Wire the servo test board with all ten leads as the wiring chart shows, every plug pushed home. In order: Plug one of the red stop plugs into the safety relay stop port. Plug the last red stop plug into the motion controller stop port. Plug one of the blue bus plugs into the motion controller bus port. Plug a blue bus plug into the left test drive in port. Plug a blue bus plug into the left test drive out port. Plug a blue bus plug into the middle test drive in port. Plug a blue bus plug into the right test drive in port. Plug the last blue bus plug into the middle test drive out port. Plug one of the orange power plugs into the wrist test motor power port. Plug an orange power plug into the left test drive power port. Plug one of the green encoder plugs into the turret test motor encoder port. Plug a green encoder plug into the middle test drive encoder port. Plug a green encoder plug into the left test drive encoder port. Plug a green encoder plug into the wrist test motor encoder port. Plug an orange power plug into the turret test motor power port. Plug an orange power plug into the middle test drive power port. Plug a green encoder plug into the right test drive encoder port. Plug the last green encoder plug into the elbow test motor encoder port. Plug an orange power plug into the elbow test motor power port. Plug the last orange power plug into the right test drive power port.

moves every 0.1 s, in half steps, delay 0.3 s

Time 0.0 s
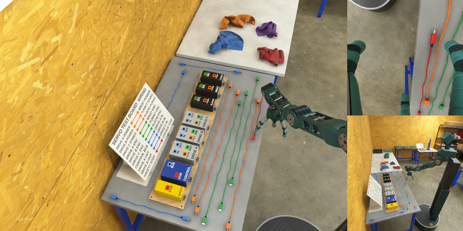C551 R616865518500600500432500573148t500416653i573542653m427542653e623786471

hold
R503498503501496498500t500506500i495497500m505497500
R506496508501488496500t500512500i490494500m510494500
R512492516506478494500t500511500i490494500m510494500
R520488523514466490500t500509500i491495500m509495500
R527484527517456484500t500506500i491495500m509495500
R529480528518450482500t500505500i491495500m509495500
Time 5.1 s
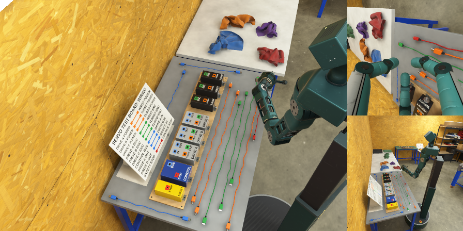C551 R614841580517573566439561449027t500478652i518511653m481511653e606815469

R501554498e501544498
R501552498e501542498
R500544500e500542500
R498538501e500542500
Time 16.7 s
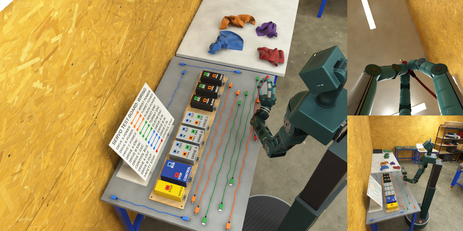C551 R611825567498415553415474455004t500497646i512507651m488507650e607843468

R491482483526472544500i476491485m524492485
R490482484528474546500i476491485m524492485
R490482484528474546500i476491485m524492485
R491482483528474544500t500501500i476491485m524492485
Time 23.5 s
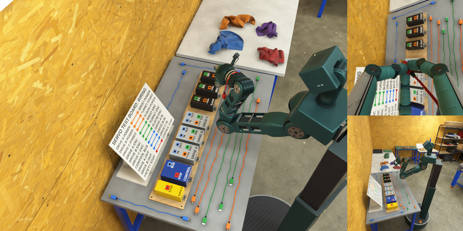C551 R537772523481574565554563444004t500496647i511507650m488507650e547805481

R468500480501434498500i476493485m524494485
R473498471501436496500i476494485m524494485
R471498466502442492500i476494485m524494485
R461498463501446490500i476494485m524494485
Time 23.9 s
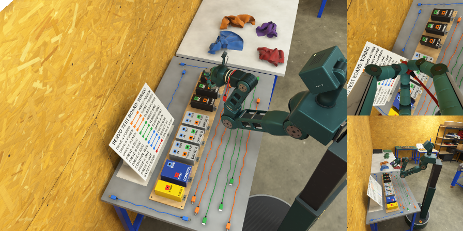C551 R526772520458572555573563474004t500496647i511507650m488507650e554807489

R452496465500446487500i476494485m524494485
R449494468500446487500i476494485m524494485
R449496470498448487500i476494485m524494485
R451496470498450487500i476494485m524494485
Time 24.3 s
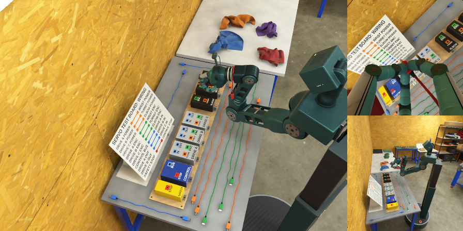C551 R518772512444575535581558507004t500496647i512507650m488507650e560805497

R452496471500454487500i476494485m524494485
R454494471499460489500i476494485m524494485
R454496473497466489500i476494485m524494485
R456496478499470489500i476494485m524494485
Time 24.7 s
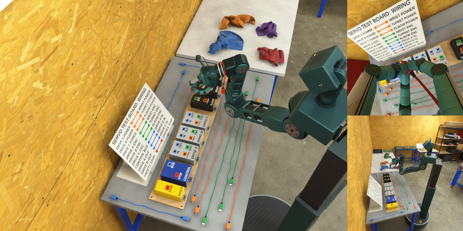C551 R508771504443581514578549538004t500496647i512507650m488507650e558800499

R460498481499474491500i476494485m524494485
R465498485498478493500i476494485m524494485
R469498491499482496500i476494485m524494485
R475500492501486498500i476494485m524494485
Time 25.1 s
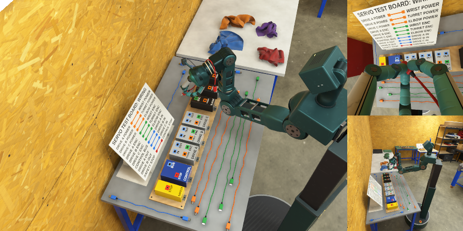C551 R498770498448585500571543556004t500496647i512507650m488507650e553793498

R481500494501492498500i476494485m524494485
R489500496501496498500i476494485m524494485
R496500499500498500500i476494485m524494485
Ri476494485m524494485
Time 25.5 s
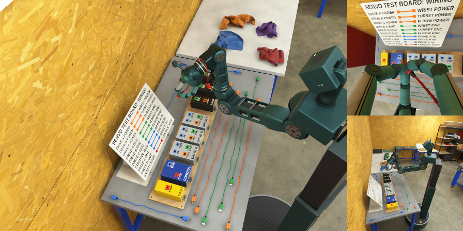C551 R492770496452587493565541564004t500496647i512507650m488507650e549789497

Ri476494485m524494485
Ri476494485m524494485
Ri476494485m524494485
Ri476494485m524494485
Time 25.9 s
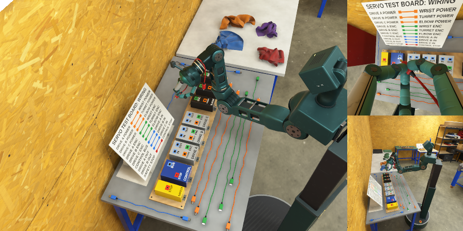C551 R491770496452587492564541565004t500496647i512507650m488507650e549789496

Ri476494485m524494485
Ri476494485m524494485
Ri476494485m524494485
Ri476494485m524494485
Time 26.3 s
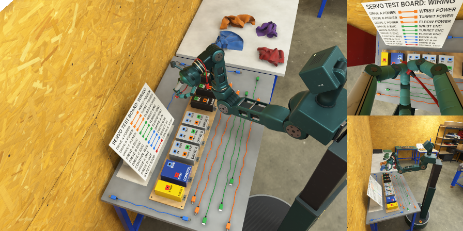C551 R491770496452587492564541565004t500496647i512507650m488507650e549789496

Ri476494485m524495485
Ri476494485m524495485
Ri476494485m524495486
R500502500i476494485m524495486
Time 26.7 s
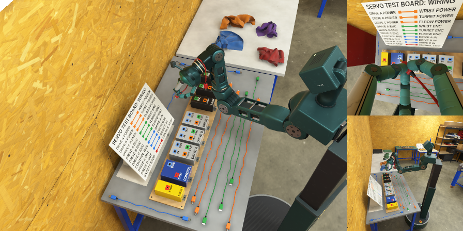C551 R491770496452587492564541565004t500496647i512507650m488507650e549789496

R500506500501502498500i476494485m525495486
R499512498501504498500i476494485m525495485
R499520498502506499500i476494485m524495486
R499528498502510499500i476494485m525495486
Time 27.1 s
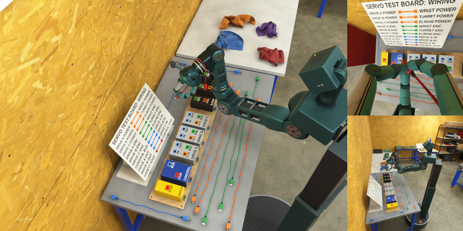C551 R491771496452587492564541565004t500496647i512507650m488507650e549789496

R499534498503512497500i475494485m525495485
R499536491503512497500i475494485m525495485
R498536485502510499500i476494485m525495485
R493532475501508498500i476495485m524495486
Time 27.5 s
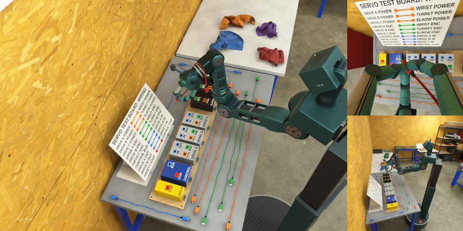C551 R491776495453588496568539561004t500496647i511507650m488507650e549792494

R490526464501506498500i476494485m525495486
R487522452i475494485m525495485
R483520445i476495485m525495485
R481522440i476495486m524495486
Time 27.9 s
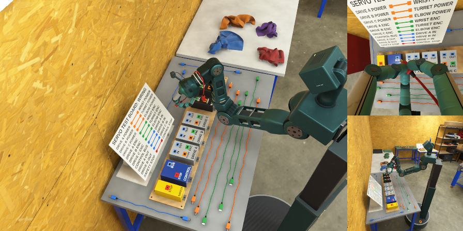C551 R490783492454589501573537557004t500496647i511507650m488507650e549799489

R481522438i476495486m524495486
R483526438i475495485m525495485
R485528441i475494485m525495485
R486534443501500498500i476495485m525495485
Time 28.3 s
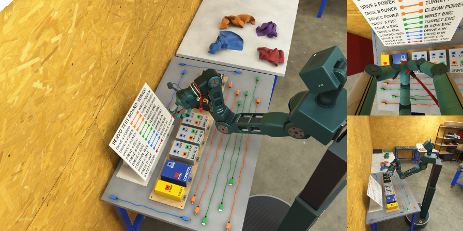C551 R486788480454589501574537557004t500496647i511507650m488507650e546804480

R486540443504498495500i476495486m524495486
R487546446509496492500i476495486m524495486
R491554447515494486500i475495485m525495485
R495562448521490479500i475495485m525495485
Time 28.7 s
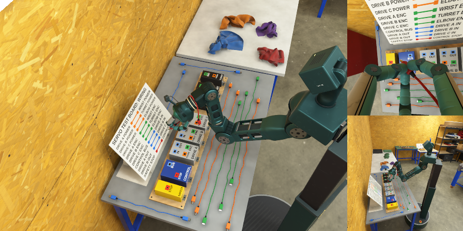C551 R483794467455589502574536557004t500496647i511507650m488507650e545810469

R496570451525488472500i476495485m525495485
R499576456530484469500i476495486m524495486
R499580462535480469500i476495486m525495486
R499580468536474471500i475495485m525495485
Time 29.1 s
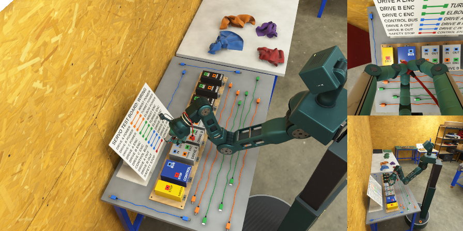C551 R482807456466593511574520565004t500496647i511507650m488507650e545814458

R497578474538470472500i475495485m525495485
R494572477537468474500i476495486m525495486
R491566481537464476500i476495486m525495486
R488560484535460475500i475495485m525495486
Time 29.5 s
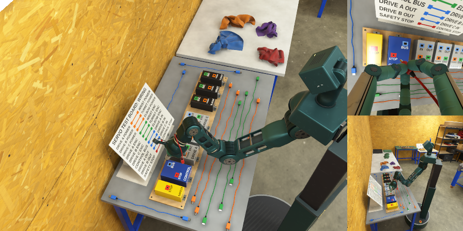C551 R482824449483594531563486576004t500496647i511507650m488507650e546817446

R485554487531458474500i475495485m525495485
R483548487529456473500i475495485m525495485
R483546487527456473500i476495485m525495485
R486542483523460473500i476495486m525495486
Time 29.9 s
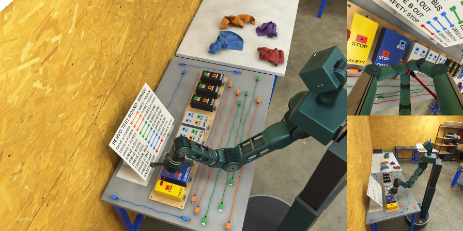C551 R480839446489584554531451582004t500496647i511507650m488507650e547817436

R487538479518466476500i475495485m525495485
R488538471513474483500i475495485m525495485
R490536465508482488500i475495485m525495485
R493532462504490493500i476495486m525495486
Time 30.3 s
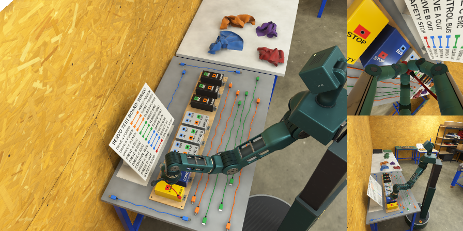C551 R477847443487576564499435576004t500496647i511507650m488507650e545815432

R495530463i476495486m525495486
R495528467i475495485m525495485
R497524476i475495485m525495485
R496518484i475495485m525495485
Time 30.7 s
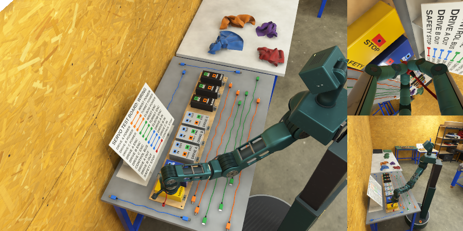C551 R475854436486573567485431571004t500496647i511507650m488507650e544811427

R499510491i476495486m525496486
R499506496i476495486m525496486
Ri475495485m525495485
Ri475495485m525495485
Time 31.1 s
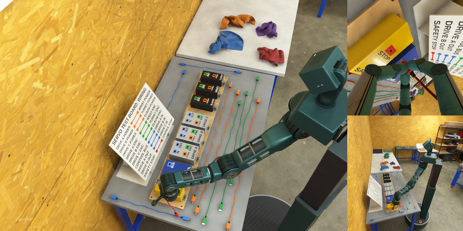C551 R474859431486573567486431571004t500496647i511507650m488507650e543809424

Ri475495485m525495485
Ri475496486m525496486
Ri475496486m525496486
Ri475495485m525496485
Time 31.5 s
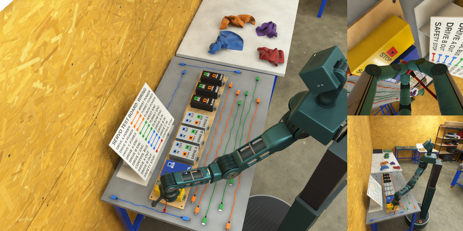C551 R474860431486573567486432571004t500496647i511507650m488507650e543809424

Rt500499500i475495485m525495485
Ri475496485m525496485
Ri476496486m525496486
Ri476496486m524496486
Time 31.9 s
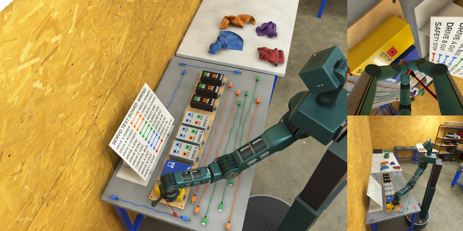C551 R474860431486573567486432572004t500496646i511507650m488507650e543809424

Ri476496486m525496486
Ri475496486m525496486
Ri475496486m525496486
Ri475496486m525496487
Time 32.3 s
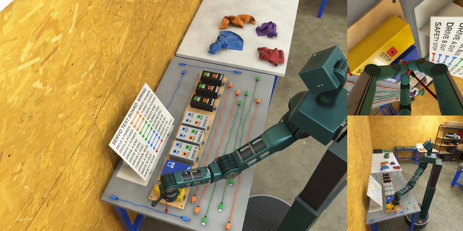C551 R474860431486573567486432572005t500495646i511507650m488507650e543809424

Ri476496486m524496487
Ri475496486m525496486
Ri475495485m526495485
Ri475495485m526495485
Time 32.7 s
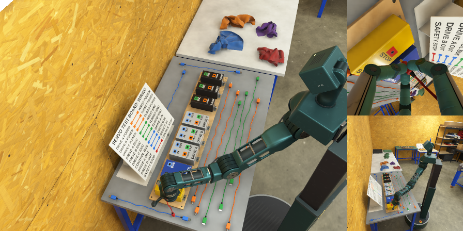C551 R474860431486573567486432572005t500495646i511507650m488507650e543809424

Ri475496486m525495486
Ri475496486m525496486
Ri475496486m525495486
Ri475496485m525495485
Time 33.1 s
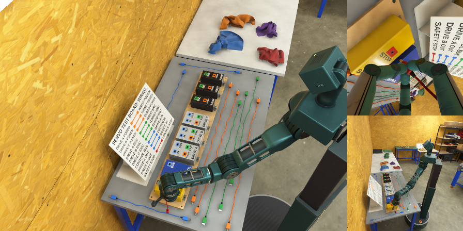C551 R474860431486573567486432572005t500495646i511507650m488507650e543809424

Ri475496485m525495485
Ri475496485m525495485
Ri476496486m525496486
Ri476496486m525496486
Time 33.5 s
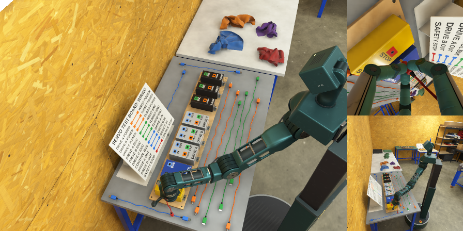C551 R474860431486573567486432572005t500495646i511507650m488507650e543809424

Ri475496486m525496486
Ri475496486m525496486
Ri475496486m525496486
Ri476496486m525496486
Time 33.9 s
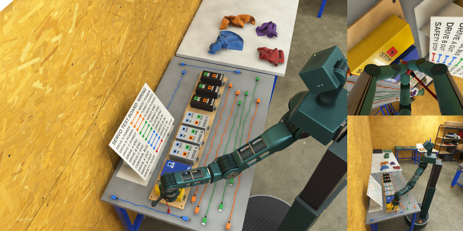C551 R474860431486573567486432572005t500495646i511507650m488507650e543809424

Ri476496486m525496486
Ri475496486m525496486
Ri475496486m525496486
Ri475496486m525496486
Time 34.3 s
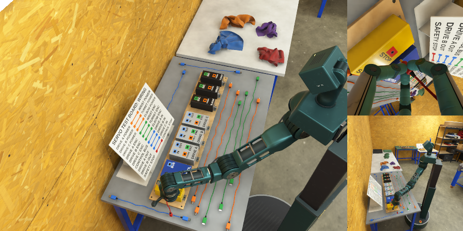C551 R474860431486573567486432572005t500495646i511507650m488507650e543809424

Ri476496486m525496486
Ri476496486m525496486
Ri475496486m525496486
Ri475496486m525496486
